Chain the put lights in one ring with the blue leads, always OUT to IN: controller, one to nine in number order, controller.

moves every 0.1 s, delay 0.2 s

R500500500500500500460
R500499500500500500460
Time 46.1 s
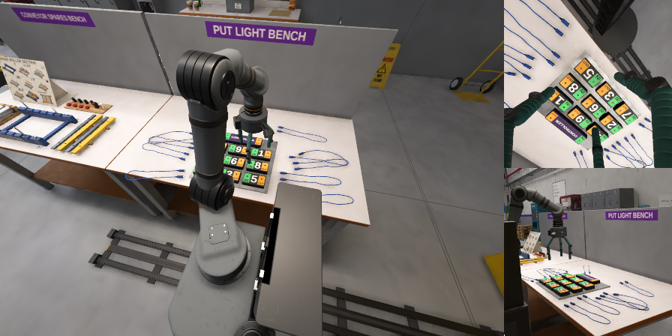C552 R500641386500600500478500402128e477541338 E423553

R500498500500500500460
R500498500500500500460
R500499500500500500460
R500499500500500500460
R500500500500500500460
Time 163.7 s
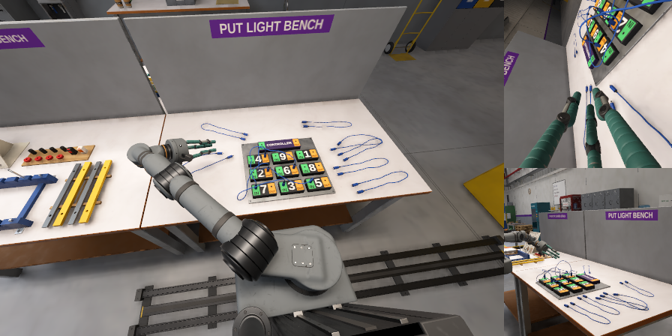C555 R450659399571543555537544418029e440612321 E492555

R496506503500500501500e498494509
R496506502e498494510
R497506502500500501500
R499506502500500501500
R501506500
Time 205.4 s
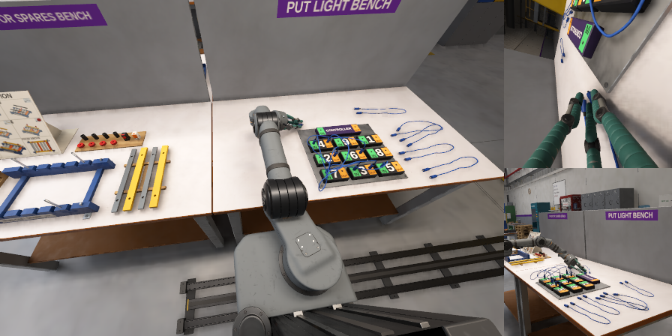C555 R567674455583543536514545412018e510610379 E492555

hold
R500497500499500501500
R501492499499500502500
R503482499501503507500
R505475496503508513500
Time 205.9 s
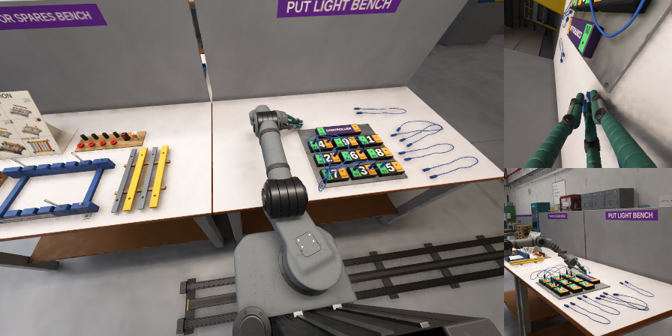C555 R567673454582545536514545412016e511607379 E492555

R509469494505513520500
R512467493506517525500
R514467493506518528500
R514471492507518529500
R516480490507518530500
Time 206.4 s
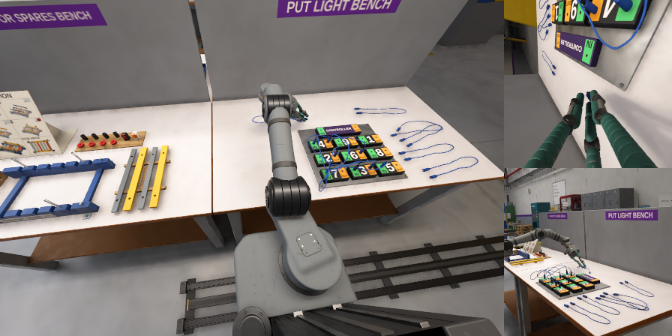C555 R572657452567570523474551418016e522589378 E492555

R518487489507518530500
R520494489507518529500
R521499488507519529500
R521501486507519530500
R522500486507518530500
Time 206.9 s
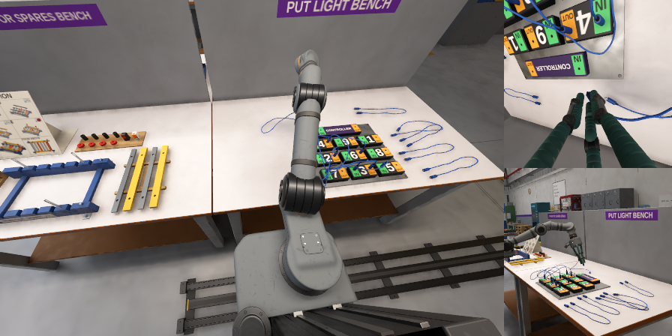C555 R581650446529594517426533441016e547581375 E492555

R521500487507518529500
R520502487507518529500
R518505488507516526500
R515505490506514523500
R510505493504510517500
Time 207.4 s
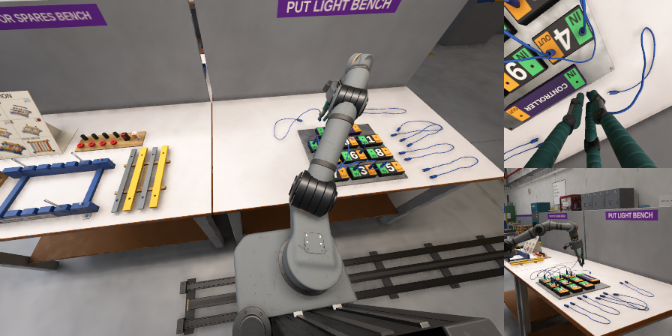C555 R592651439485595528404493472016e573580368 E492555

R506504496502507510500
R502502498
hold
hold
hold
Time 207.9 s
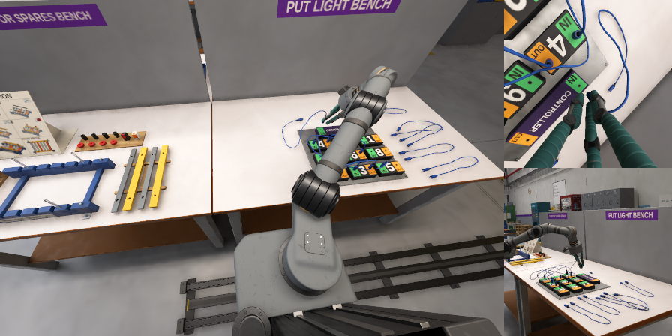C555 R596652437473590534404478482016e580582364 E492555

hold
hold
R501506499502500499500
R502513498504500497500e488498495
R502517498505500495500
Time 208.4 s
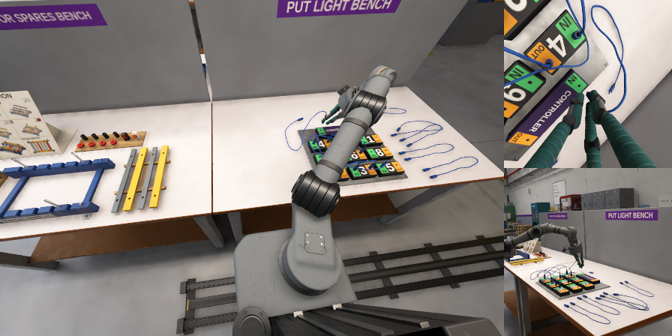C555 R596653437473590535404479482016e579582364 E492555

R501518497504500495500
R501514498
R501508499
R500503500500500499500
hold
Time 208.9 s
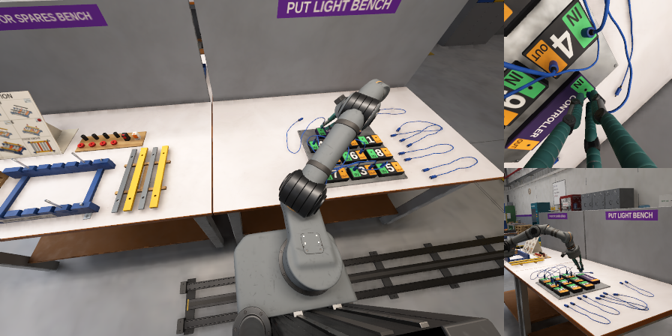C555 R596661436478589540403485481016e575582362 E492555

hold
hold
hold
hold
R500501500
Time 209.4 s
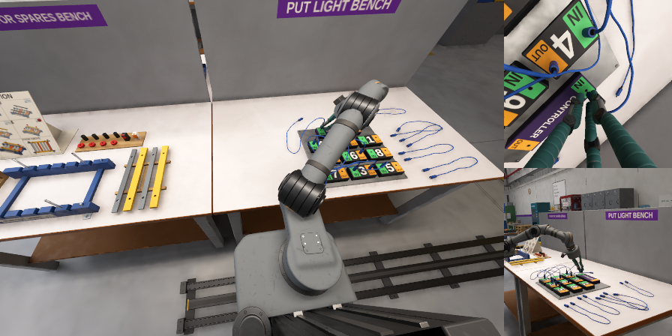C555 R596661436479589540403486481016e574582362 E492555

R500503499
R500505499
R500506500
R500508500
R500511500
R499514500
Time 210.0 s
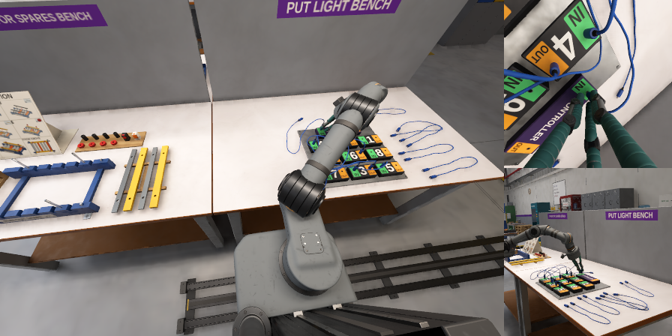C555 R596663436479589540403486481016e575583362 E492555

R499515500
hold
hold
hold
R500506500498500500513
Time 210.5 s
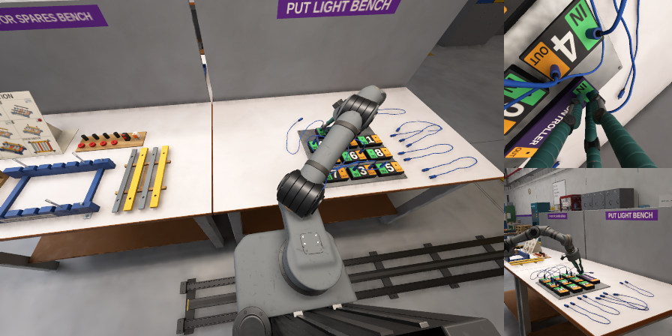C555 R596665436479588542403486481016e575584363 E492555

R500502500
R499499501
hold
R501496499
R502490497
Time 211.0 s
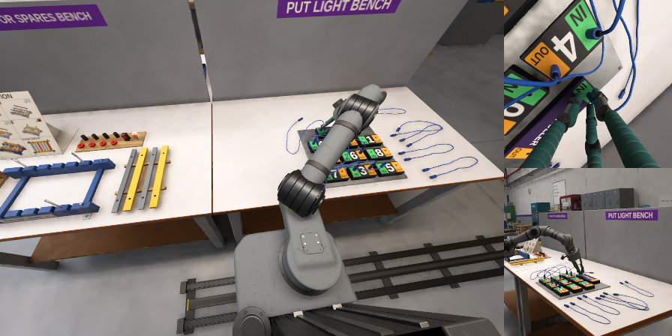C555 R596665435478589540403485481028e575584362 E492555

R501479495500499498500
R500469495501497495500
R494461500504493491500
R488459505505490486500
R483467510505486479500
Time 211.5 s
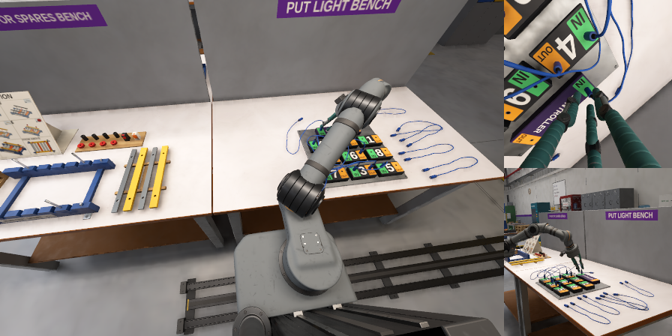C555 R596655434482589541403491478029e570575359 E492555

R480479513506483474500
R478491514505482472500e450490493
R478498514504482470500
R478502514502482469500
R479502514500482468500
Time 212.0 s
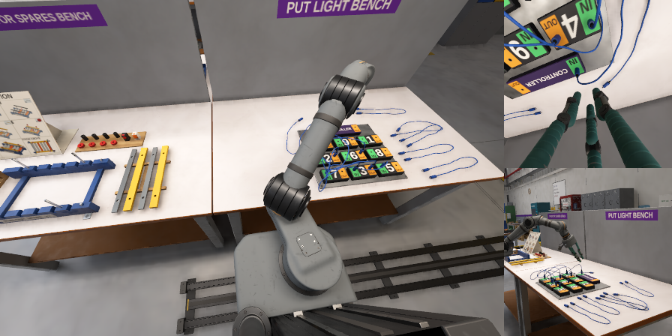C555 R586642440508587549419534452029e546566355 E492555

R479501514498483467500
R478501514497484467500
R477501515495485467500
R478502515493486467500
R479505515492488468500
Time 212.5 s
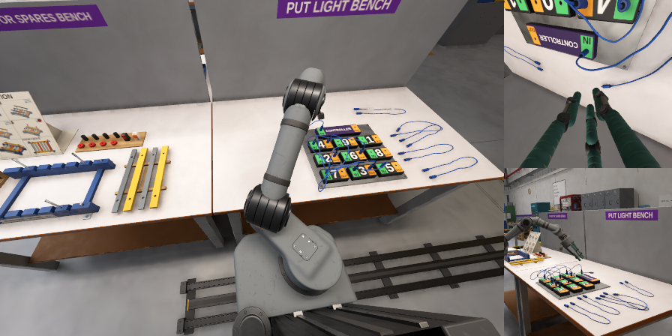C555 R574643447539574555471567431029e524571354 E492555

R480510515492490469500e466546508
R481522514492493473500
R482534512493495477500
R484542512494496481500
R485542510494496484500
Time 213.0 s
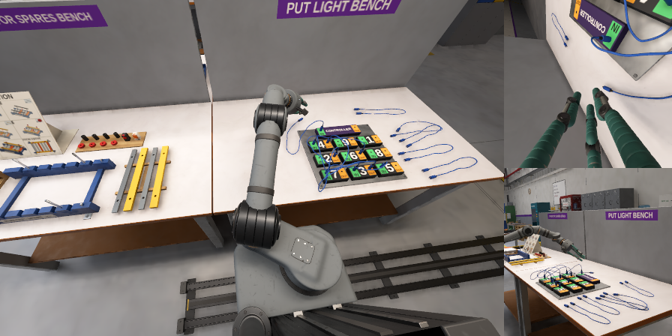C555 R563650455563555555520557420029e508594359 E492555

R489532507496498488500
R493520504498499493500
R497509502499499497500
hold
hold
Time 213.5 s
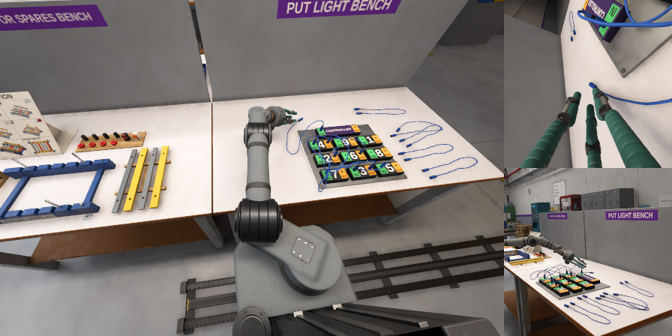C555 R557667459571545554536543417029e502610364 E492555

hold
hold
R508503504
R517506509501499501500
R527512515501498501500
R529515517
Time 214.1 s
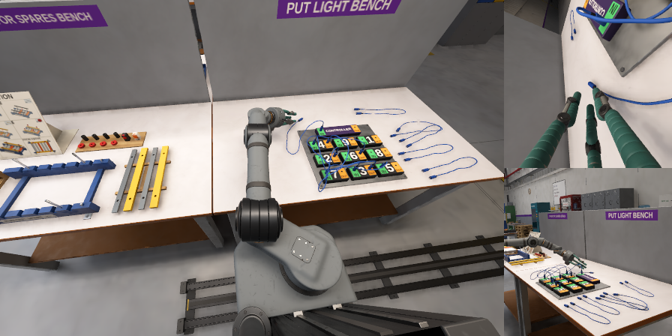C555 R559667460571544555536544418029e505612366 E492555

R523514514501499500500
R513512510
R505508505
R502505502
R501503501
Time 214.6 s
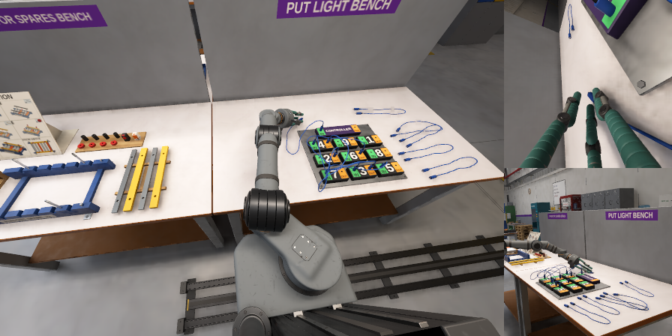C555 R570674467570544556537545419029e513619371 E492555

hold
hold
R501504501500499501478
R500505500
hold
R499503502500499500500
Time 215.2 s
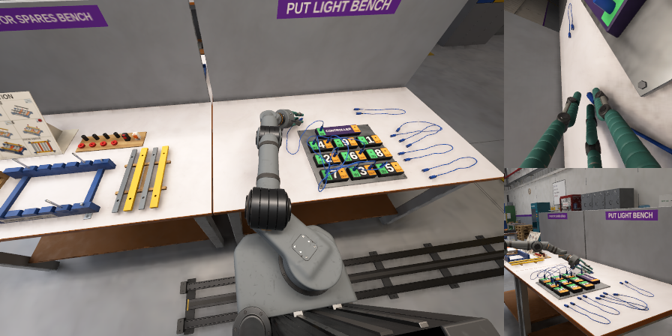C555 R570675467570544557537545419026e513619371 E492555

hold
hold
R499498500
R500492500500501501500
R502479498501504504500
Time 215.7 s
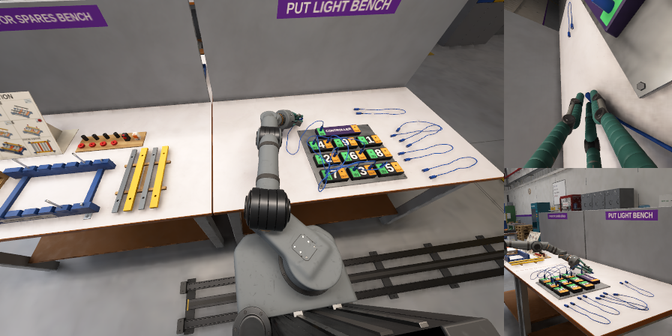C555 R570675467569544557538545419017e513619370 E492555

R506466496502507508500
R509454493503511514500
R513448491504515518500e513448503
R517451487504517521500
R521459484505519523500
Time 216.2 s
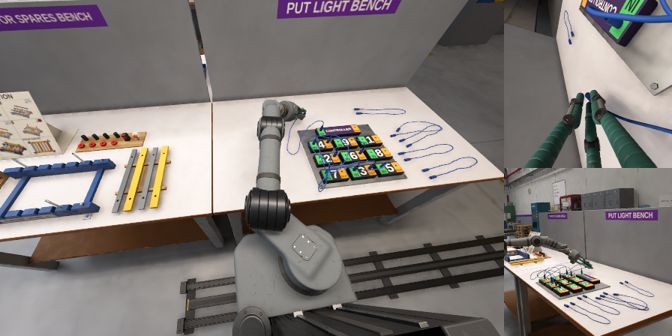C555 R573658465569552550520553418016e516599371 E492555

R528474479505520525500
R533487474506521526500
R538496471506522527500
R540499469506523528500
R541500469507523528500
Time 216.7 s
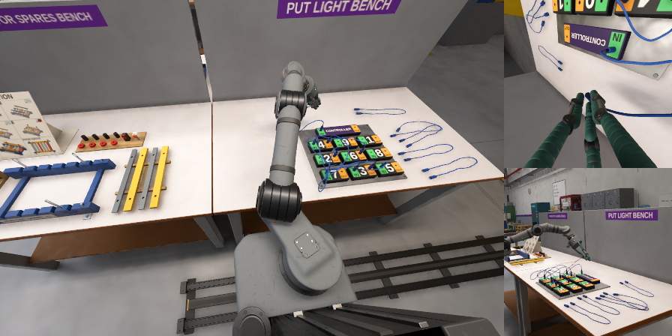C555 R587643454555576534465558426016e534582371 E492555

R540500469507523528500
R539500469507522528500
R540500469507522528500e560501486
R541500468507522528500
R540502468506522528500
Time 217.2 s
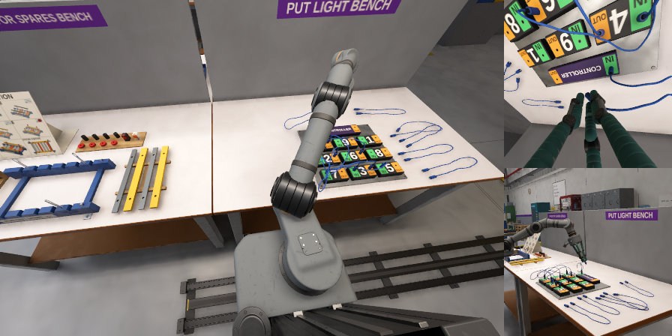C555 R608642437524593528415534459016e563577365 E492555

R538504470506522527500
R536509472506520525500
R529517477505516521500
R521523484504512515500
R512522491503508509500
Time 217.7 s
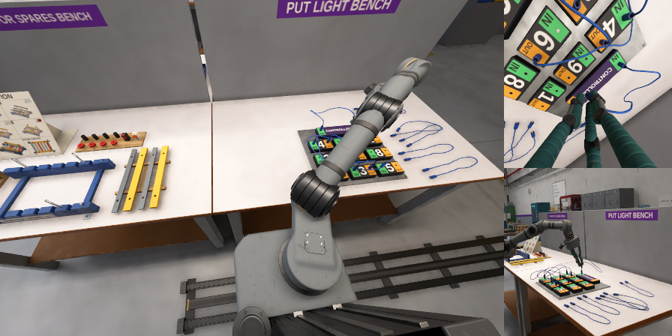C555 R628644421490593536400491498016e594582354 E492555

R506517495501505504500
R502508497500502502500
hold
R501500500
hold
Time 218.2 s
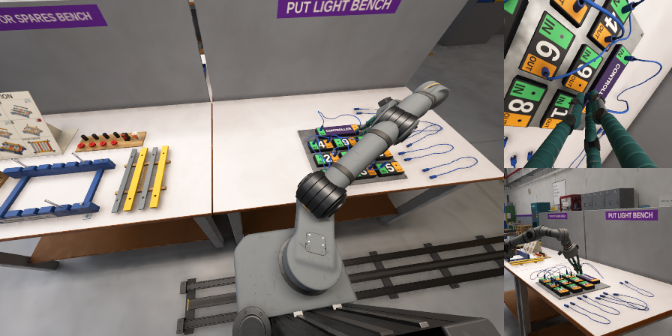C555 R633653417482590540403477508016e599586352 E492555

hold
hold
R499506499
R498512499
R498516499
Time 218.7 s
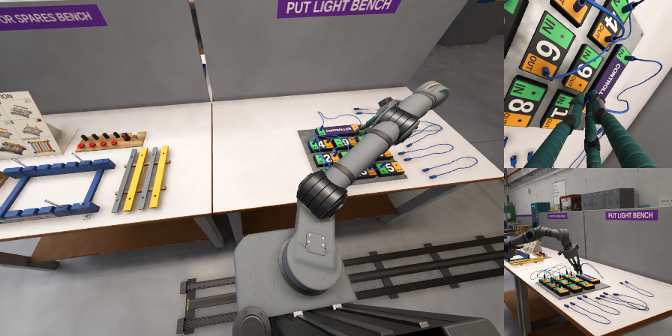C555 R633653417482590540403477508016e599587352 E492555

R498516499
R499513499
R500508500500500499500
hold
hold
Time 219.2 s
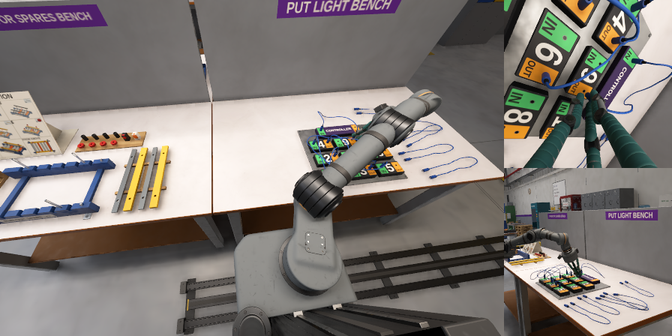C555 R632661417482590540403477508016e598589352 E492555

hold
R500500500
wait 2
R499501500
R499502499
R499504499
R500506500
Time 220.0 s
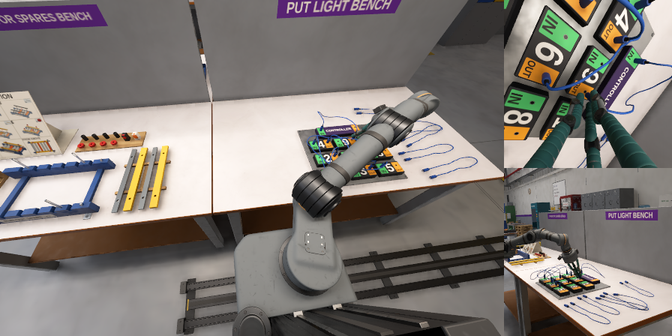C555 R632661417483590540403478508016e597589352 E492555

R500509500
R499512499
R499515499
R499516500
R499516500
